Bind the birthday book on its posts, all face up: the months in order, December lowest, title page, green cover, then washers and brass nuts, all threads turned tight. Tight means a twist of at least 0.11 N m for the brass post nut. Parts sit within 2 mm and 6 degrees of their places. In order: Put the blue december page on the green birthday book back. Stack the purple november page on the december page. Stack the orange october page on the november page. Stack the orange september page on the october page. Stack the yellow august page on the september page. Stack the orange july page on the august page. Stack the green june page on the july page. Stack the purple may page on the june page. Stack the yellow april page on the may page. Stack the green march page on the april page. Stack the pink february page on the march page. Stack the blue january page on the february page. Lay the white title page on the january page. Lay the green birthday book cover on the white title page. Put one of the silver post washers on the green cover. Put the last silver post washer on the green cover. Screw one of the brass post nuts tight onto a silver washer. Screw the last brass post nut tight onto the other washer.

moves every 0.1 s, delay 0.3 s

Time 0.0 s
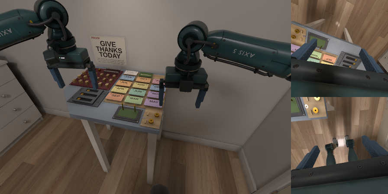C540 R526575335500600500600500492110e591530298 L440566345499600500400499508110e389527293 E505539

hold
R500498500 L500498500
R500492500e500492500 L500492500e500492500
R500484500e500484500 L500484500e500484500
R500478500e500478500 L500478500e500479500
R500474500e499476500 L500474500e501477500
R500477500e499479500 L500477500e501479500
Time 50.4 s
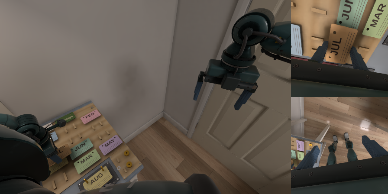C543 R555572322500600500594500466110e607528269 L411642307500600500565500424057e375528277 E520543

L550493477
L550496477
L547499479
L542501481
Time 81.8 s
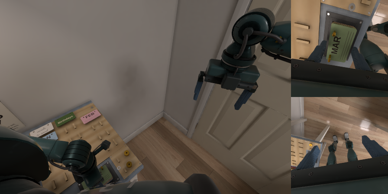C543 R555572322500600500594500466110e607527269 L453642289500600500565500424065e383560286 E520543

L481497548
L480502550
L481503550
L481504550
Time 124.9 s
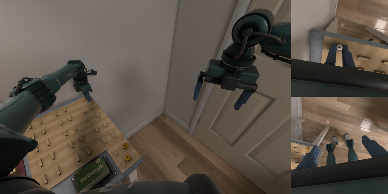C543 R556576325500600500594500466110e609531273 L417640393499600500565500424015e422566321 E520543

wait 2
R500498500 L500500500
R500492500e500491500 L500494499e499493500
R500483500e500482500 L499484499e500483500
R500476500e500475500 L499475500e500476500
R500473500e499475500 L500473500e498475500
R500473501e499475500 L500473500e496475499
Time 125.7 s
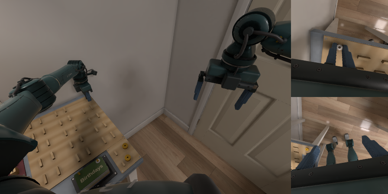C543 R556573325500600500594500466110e609527273 L417638393499600499565500424015e422563321 E520543

R500475500e500476500 L500475500e498476500
R500481500e500479500 L501481499e503479501
R500490500e500486500 L501490500e505486502
hold
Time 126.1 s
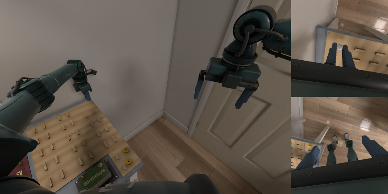C543 R555572324500600500594500465110e607527271 L416637394499600500565500424015e419563321 E520543

hold
hold
hold
L500499498
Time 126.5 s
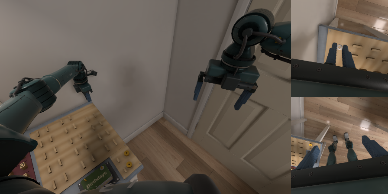C543 R555573322500600500594500466110e607528269 L416638391499600499565500424015e421563319 E520543

L502499491
L504500481
L507500470
L510499463
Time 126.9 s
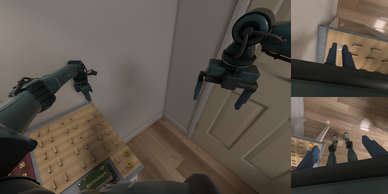C543 R555572322500600500594500466110e607527269 L416637390499600500565501424015e417563317 E520543

L512499457
L513499452
L514499449
L514499448
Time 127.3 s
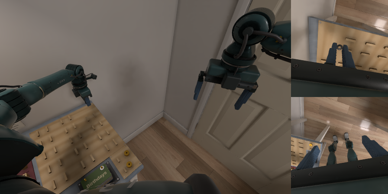C543 R555572322500600500594500466110e608527269 L420637377499600500565501424015e399563305 E520543

L514500447
L514500448
L515499449
L515499448
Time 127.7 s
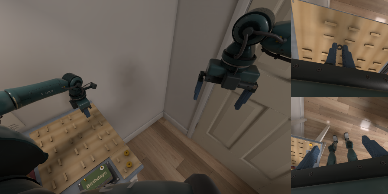C543 R555572322500600500594500466110e608527269 L425636355499600500565501424015e387557294 E520543

L514500448
L513500448
L514500448
L514500449
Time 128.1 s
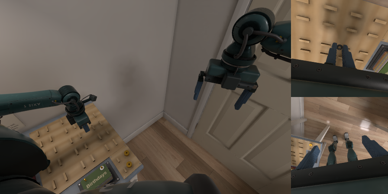C543 R555572322500600500594500466110e607527269 L431636333499600500565501424015e380549287 E520543

L514501448
L513502448
L513503451
L511503457
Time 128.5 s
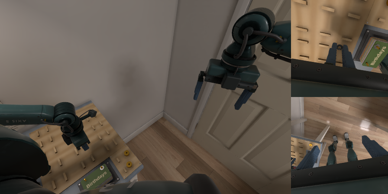C543 R555572322500600500594500466110e607527269 L437636311500600500565500424015e378544283 E520543

L509503466
L506503476
L504502487
hold
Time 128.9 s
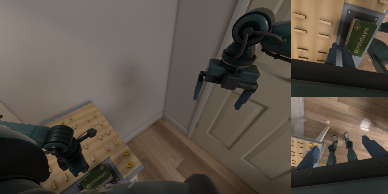C543 R555572322500600500594500466110e607527269 L442637291500600500565500424015e378545282 E520543

L500500499
hold
hold
L500505500
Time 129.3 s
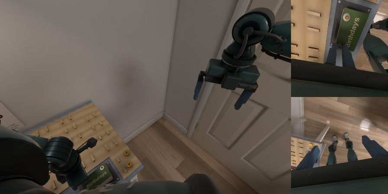C543 R555572322500600500594500466110e607527269 L444637286500600500565500424015e378546282 E520543

L500510500
L500512500
L500511500
L500507500
hold
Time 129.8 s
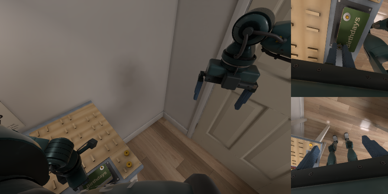C543 R555572322500600500594500466110e607527269 L444640286500600500565499424015e378549282 E520543

hold
L500500500501500500519
hold
L500500500500500500500
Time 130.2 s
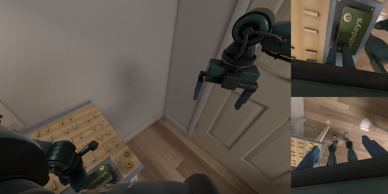C543 R555572322500600500594500466110e607527269 L444642286500600500565500424015e378550282 E520543

hold
L500498500
L500490500
L504481502
